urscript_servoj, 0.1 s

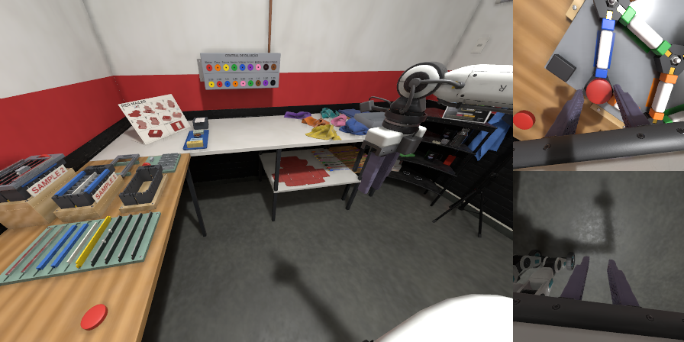R joints 12 112 -7 107 -67 89 17, 344 -480 242, 0 0 -100, -7 -100 0, 35. L joints 77 115 -93 115 -91 73 -60, 227 552 60, 0 0 -100, -86 -51 0, 57. Torso joints 395. Base. Head -26 34. Camera 150 -38 542, 74 -36 -56, -43 -90 0
servoj([0.2031, 1.9632, -0.1168, 1.8607, -1.1747, 1.5506, 0.2958]) # right
rq_move(186) # right
servoj([1.3355, 2.0081, -1.6313, 2.0014, -1.5939, 1.2809, -1.0408]) # left
rq_move(141) # left
set_torso([0.395])
set_base([0.000, 0.000, 0.0000])
set_head([-0.4492, 0.5998])

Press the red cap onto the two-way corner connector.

servoj([1.3369, 2.0142, -1.6095, 2.0054, -1.5841, 1.3024, -1.0432]) # left
